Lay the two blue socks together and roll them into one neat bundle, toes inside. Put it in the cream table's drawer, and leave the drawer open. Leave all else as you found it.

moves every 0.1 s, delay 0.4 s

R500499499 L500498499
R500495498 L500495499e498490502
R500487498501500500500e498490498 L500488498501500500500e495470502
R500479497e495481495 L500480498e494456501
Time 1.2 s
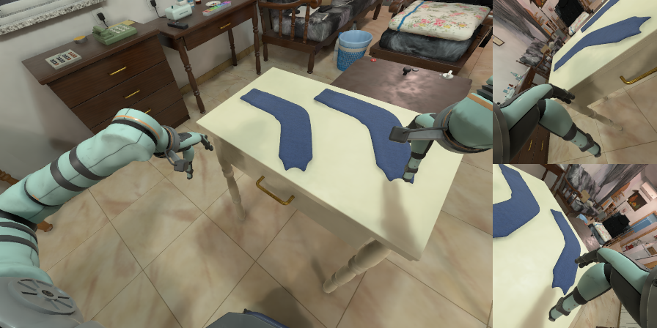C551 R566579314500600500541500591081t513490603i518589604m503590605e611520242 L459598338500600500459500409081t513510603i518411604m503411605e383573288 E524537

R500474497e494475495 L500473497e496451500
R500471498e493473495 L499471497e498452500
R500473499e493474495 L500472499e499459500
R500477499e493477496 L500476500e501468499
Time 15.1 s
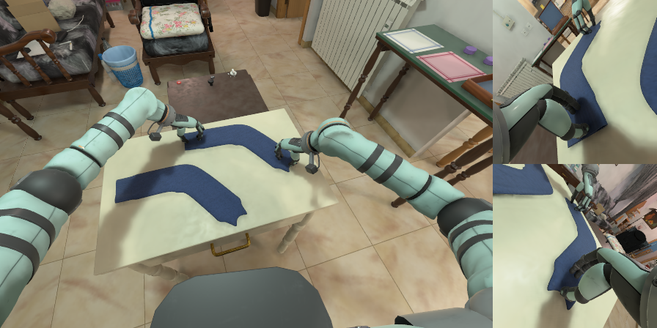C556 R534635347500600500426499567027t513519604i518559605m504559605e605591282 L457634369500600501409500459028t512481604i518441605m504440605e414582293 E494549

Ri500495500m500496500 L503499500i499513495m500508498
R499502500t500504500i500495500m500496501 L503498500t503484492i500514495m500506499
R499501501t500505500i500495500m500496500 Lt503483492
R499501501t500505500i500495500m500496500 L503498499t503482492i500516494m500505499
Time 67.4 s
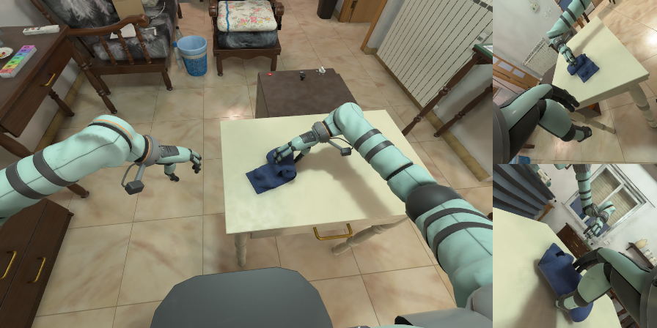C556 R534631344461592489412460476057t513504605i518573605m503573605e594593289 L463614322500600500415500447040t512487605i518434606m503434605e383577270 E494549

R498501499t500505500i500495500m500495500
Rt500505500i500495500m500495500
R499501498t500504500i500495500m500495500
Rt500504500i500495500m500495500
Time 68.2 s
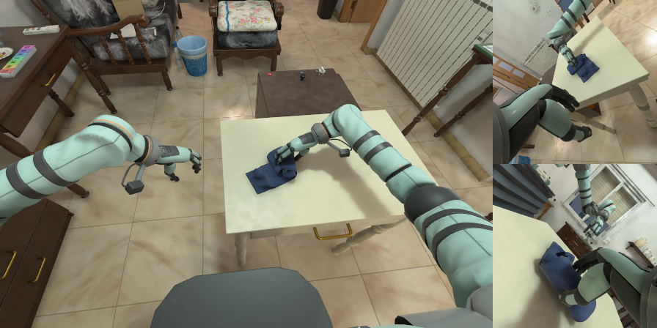C556 R533632344462592490411460476037t512513604i518563605m504562605e593594289 L463614322500600500415500447040t512487605i518434606m503434605e383577270 E494549

R499501499t500504500i500493499m500494499
Rt500504500i500493499m500494499
R499502499t500504500i500493499m500494499
R500501499501499498500t500505500i500493500m500494500
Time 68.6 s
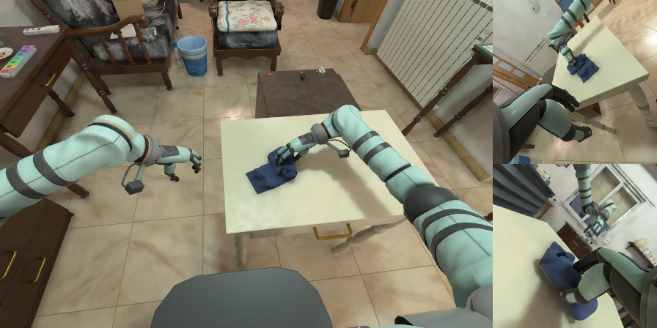C556 R533633344461592490411460476027t513518604i518557606m504557606e593594289 L463614322500600500415500447040t512487605i518434606m503434605e383577270 E494549

R502494499503498491500i500498500
R502487500505497483500t500505500m500499499
R499482497508495476500t500506500i500499499
R494481494510494471500t500506500
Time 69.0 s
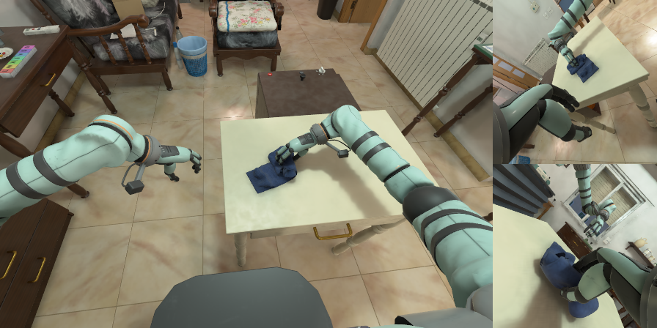C556 R533633344462592490411460476022t512519604i518554606m504554606e593594289 L463614322500600500415500447040t512487605i518434606m503434605e383577270 E494549

R486484489511495469500t500507500
R480489486512496469500t501508499
R478496485512496470500t501508499
R478503484512496470500t500508499
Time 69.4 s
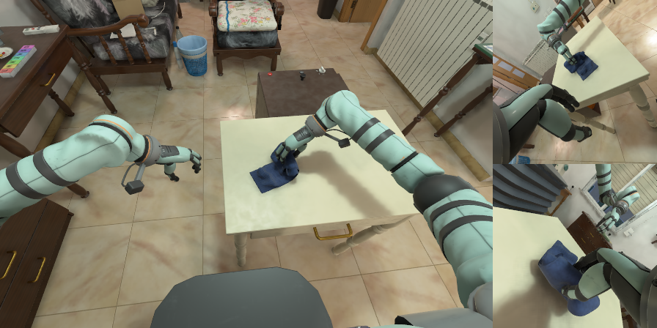C556 R533627343496600499406496467018t512523605i518554606m504553605e596585294 L463614322500600500415500447040t512487605i518434606m503434605e383577270 E494549

R478508484513496470500t501510497i499493498m500497499e461492521
R480510486512496473500t502522492i499484495m500493498
R488506491508498484500t504532484i499477490m500488495
Rt505534483i499476490m500488495
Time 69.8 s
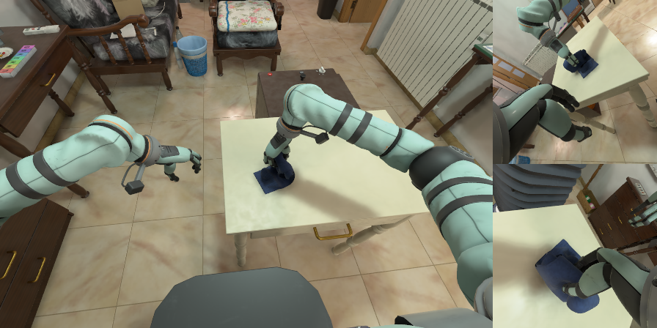C556 R527625339537592516415540465016t512526605i518555606m504554605e591578301 L463614322500600500415500447040t512487605i518434606m503434605e383577270 E494549

R501499498500500500500t506534482i500478490
hold
Rm501489496
hold
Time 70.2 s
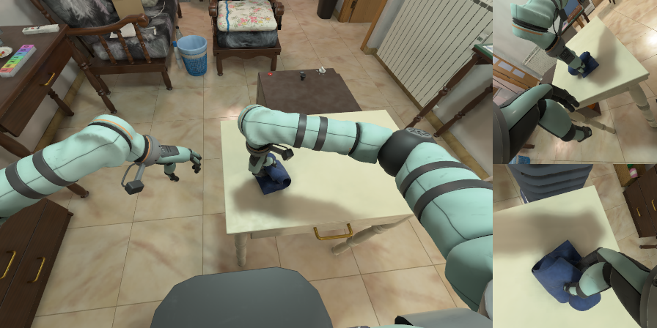C556 R521628335563572530435570470011t511528605i515551605m503552605e577575309 L463614322500600500415500447040t512487605i518434606m503434605e383577270 E494549

hold
Rt506535482i499478490
Rt506534482
R501498500t504523491i499489496m500497498
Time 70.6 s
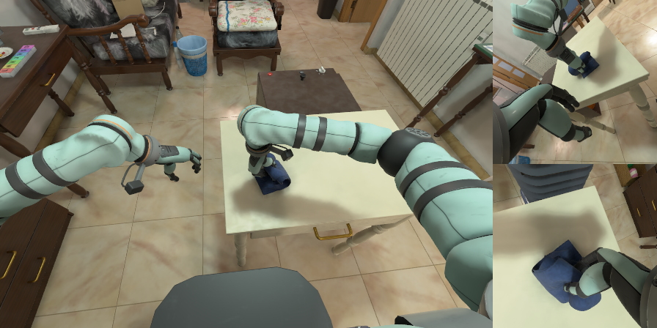C556 R521628335562572530435569469011t511528605i517550605m503552605e576575309 L463613322500600500415500447040t512487605i518434606m503434605e383577270 E494549

R502497500t501494502i499513503m500516502
R502497500t501470500i499532501m500527501
R502497500t501464499i500534499m500532500
R502497500t501468496i500527496
